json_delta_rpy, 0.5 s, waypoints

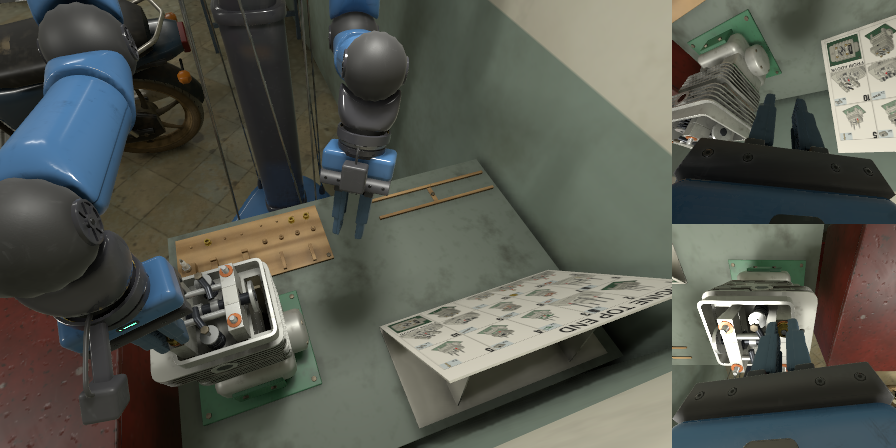R 665 -104 303, 0 0 -100, 35 -94 0, 12. L 527 137 275, 39 -17 -91, 39 92 0, 23. Base. Camera 803 72 714, -54 9 -84, 15 99 1

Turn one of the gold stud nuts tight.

{"right": {"position": {"x": -0.7, "y": -0.2, "z": -0.4}, "rotation": {"roll": 0.0, "pitch": 0.1, "yaw": 1.9}, "grip": 0.29}, "left": {"position": {"x": -0.3, "y": -0.5, "z": 0.2}}, "base": {"forward": -0.1, "left": -0.1, "turn_left": 0.0}}
